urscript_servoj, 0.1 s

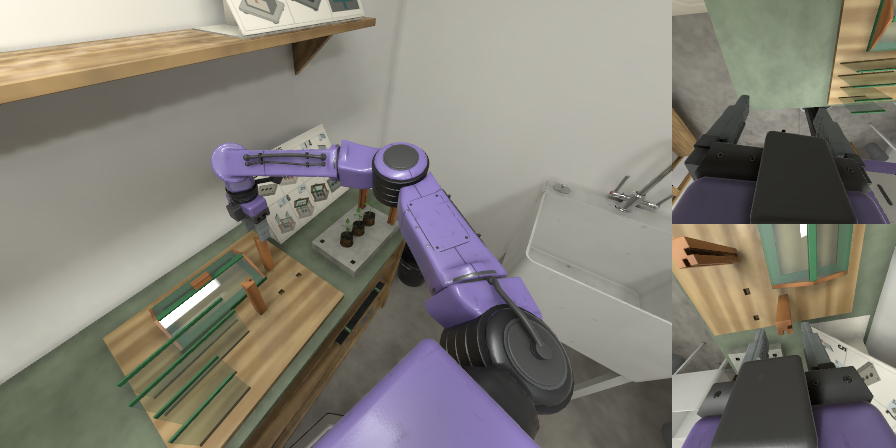R joints 104 27 74 74 -44 -102 -30, 595 -142 205, 0 0 -100, 96 27 0, 48. L joints 170 79 37 103 -12 -148 82, 400 440 381, 0 0 -100, 0 -100 0, 94. Torso joints 827. Base. Head -37 46. Camera 114 -49 685, 56 -42 -72, -60 -80 0
servoj([1.8107, 0.4716, 1.2900, 1.2829, -0.7667, -1.7764, -0.5205]) # right
rq_move(124) # right
servoj([2.9598, 1.3759, 0.6531, 1.8036, -0.2017, -2.5853, 1.4309]) # left
rq_move(0) # left
set_torso([0.827])
set_base([0.000, 0.000, 0.0000])
set_head([-0.6440, 0.8001])

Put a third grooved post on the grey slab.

servoj([1.7900, 0.4696, 1.2855, 1.2792, -0.7910, -1.7502, -0.5328]) # right
servoj([2.9596, 1.3749, 0.6533, 1.8038, -0.2016, -2.5846, 1.4309]) # left
set_base([0.000, 0.000, -0.0002])
